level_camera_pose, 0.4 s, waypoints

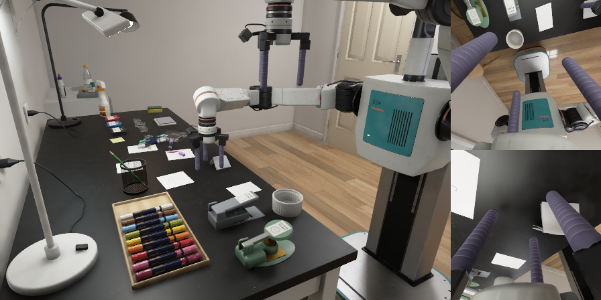R -65 460 1036, 0 100 0, -26 0 97, 88. L 134 115 809, 0 100 0, -44 0 90, 116. Camera 488, 0 36 93, 100 0 0
R484615509500600500474500597088 L534529452500600500456500590116

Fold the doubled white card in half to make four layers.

R488614512500600500459500591083
